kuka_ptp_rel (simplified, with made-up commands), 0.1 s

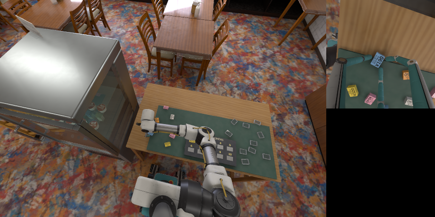R joints 59 0 -90 98 59 -95 110, 406 196 28, 0 0 -100, 97 -23 0, 44, tips 0 -38 199, 21 12 199, -21 13 200. Torso joints 420. Base. Camera 49 13 1127, 47 11 -88, 23 -97 0

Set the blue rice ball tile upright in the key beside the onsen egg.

GRIP(42.3)
SET_thumb({thumb_x 0.0, thumb_y 2.5, thumb_z 0.5})
SET_index({index_x -1.3, index_y -1.1, index_z 0.4})
SET_middle({middle_x 2.1, middle_y -1.6, middle_z 0.5})
